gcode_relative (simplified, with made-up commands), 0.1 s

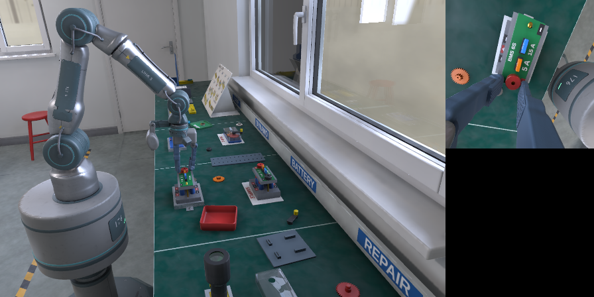R 407 56 95, -8 -2 -100, -97 -24 8, 31. Base. Camera 647 -1026 629, -7 92 -39, 100 5 -5

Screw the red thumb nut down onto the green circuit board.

G91 G1 X0.0 Y-3.8 Z0.5 A-0.1 B0.0 C12.8 S30.8
